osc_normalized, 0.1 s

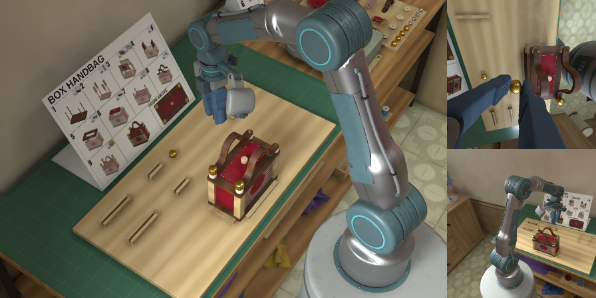R 522 -4 223, -15 4 -99, -97 18 16, 21. Camera -260 774 1404, 45 -46 -76, -71 -70 0

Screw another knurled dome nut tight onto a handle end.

[-0.117, -0.080, 0.005, -0.009, 0.010, 0.239, 1.00]
